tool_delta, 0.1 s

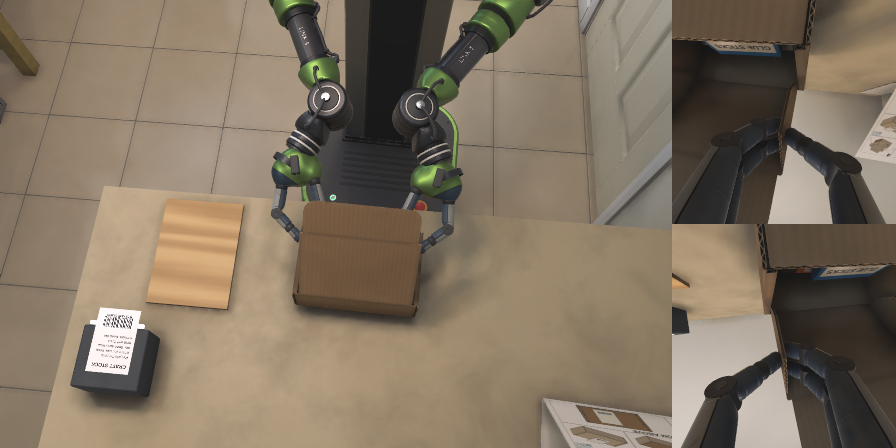R -78 1051 404, 9 29 -95, 100 -4 8, 0, tips 0 -9 144, 12 5 145, -12 6 146. L 126 1051 382, -29 29 -91, 96 4 -29, 0, tips 0 8 144, 12 -7 146, -12 -7 146. Base. Camera 1193, -2 93 37, 100 2 0

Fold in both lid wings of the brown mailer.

R524502496498480495500t500512494i500490495m500490495 L523499496501479506501t500487494i500511495m500512495 B500500500
